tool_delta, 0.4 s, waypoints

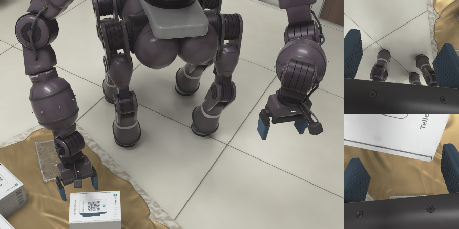R -207 1199 912, 13 96 -24, -88 0 -47, 94. L 341 815 841, 0 100 0, -97 0 -25, 94. Camera 1402, 5 68 73, 100 -7 0

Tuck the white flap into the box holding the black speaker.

R492485399502496500500 L500500499
